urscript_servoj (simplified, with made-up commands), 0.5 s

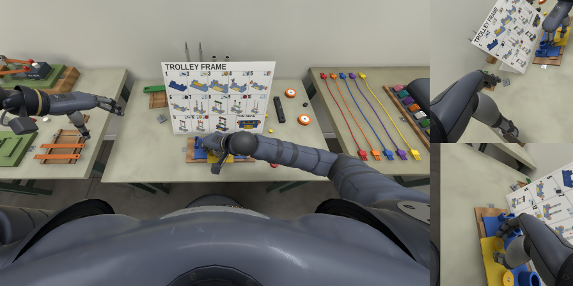R joints 35 31 -73 126 25 -71 32, 355 10 45, 0 0 -100, 64 77 0, 28, tips 12 24 124, 24 69 125, 8 66 125, -10 41 58, -22 41 53. L joints 87 101 -88 129 99 -53 -16, 379 350 223, 0 0 -100, -77 64 0, 96, tips 15 12 123, 21 -106 124, 4 -106 125, -13 -107 122, -28 -104 102. Torso joints 641. Base. Head 0 63. Camera 112 0 612, 45 0 -89, 0 -100 0
right: servoj([0.6104, 0.5497, -1.2666, 2.1962, 0.4305, -1.2327, 0.5612])
right: rq_move(179)
right: set_thumb([0.012, 0.024, 0.124])
right: set_index([0.024, 0.069, 0.125])
right: set_middle([0.008, 0.066, 0.125])
right: set_ring([-0.010, 0.041, 0.058])
right: set_little([-0.022, 0.041, 0.053])
left: servoj([1.5218, 1.7703, -1.5403, 2.2446, 1.7334, -0.9230, -0.2757])
left: rq_move(0)
left: set_thumb([0.015, 0.012, 0.123])
left: set_index([0.021, -0.106, 0.124])
left: set_middle([0.004, -0.106, 0.125])
left: set_ring([-0.013, -0.107, 0.122])
left: set_little([-0.028, -0.104, 0.102])
set_torso([0.641])
set_base([0.000, 0.000, 0.0000])
set_head([-0.0014, 1.1003])

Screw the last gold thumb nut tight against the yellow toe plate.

right: servoj([0.6135, 0.5506, -1.2644, 2.1911, 0.4374, -1.2311, 0.5581])
right: rq_move(168)
right: set_thumb([0.015, 0.024, 0.125])
right: set_index([0.023, 0.070, 0.126])
right: set_middle([0.005, 0.074, 0.125])
right: set_ring([-0.010, 0.041, 0.065])
right: set_little([-0.022, 0.041, 0.057])
left: servoj([1.5212, 1.7661, -1.5408, 2.2412, 1.7327, -0.9232, -0.2747])
set_base([0.000, 0.000, 0.0003])
